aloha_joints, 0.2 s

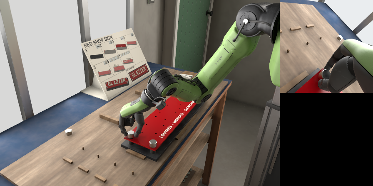R joints 1 28 123 -100 52, 440 -332 68, 0 0 -100, 70 -72 0, 10, tips 16 30 124, 16 66 125, 7 45 69, -10 42 62. Torso joints 739. Base. Camera 834 242 579, -53 -71 -45, -80 59 1
[0.023, 0.489, 2.151, -1.740, 0.900, 0.11, 0.016, 0.030, 0.124, 0.016, 0.066, 0.125, 0.007, 0.045, 0.069, -0.010, 0.042, 0.062, 0.739, 0.000, 0.000, 0.000]

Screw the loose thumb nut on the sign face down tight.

[0.023, 0.489, 2.151, -1.741, 0.900, 0.16, 0.015, 0.027, 0.124, 0.016, 0.069, 0.125, 0.007, 0.045, 0.069, -0.010, 0.042, 0.062, 0.739, 0.000, 0.000, 0.000]
